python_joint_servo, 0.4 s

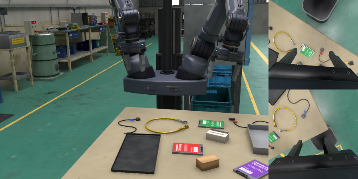R joints -33 26 -14 97 -9 64 52, 435 -84 988, -2 8 -100, -47 -88 -6, 72. L joints 9 19 -3 97 -8 63 17, 444 289 960, -1 -20 -98, -41 89 -18, 104. Torso joints 482. Base. Camera 1692 216 1249, -94 -23 -27, -23 97 -3
right.servo_j([-0.569, 0.461, -0.241, 1.697, -0.155, 1.114, 0.912])
right.gripper.move(0.072)
left.servo_j([0.154, 0.335, -0.045, 1.686, -0.144, 1.108, 0.293])
left.gripper.move(0.104)
torso.move(0.482)
base.move(0.000, 0.000, 0.000)

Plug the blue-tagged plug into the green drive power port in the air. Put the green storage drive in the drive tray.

right.servo_j([-0.491, 0.627, -0.283, 1.612, -0.042, 1.009, 1.070])
right.gripper.move(0.054)
left.servo_j([0.218, 0.450, -0.073, 1.576, 0.009, 1.127, 0.412])
left.gripper.move(0.100)
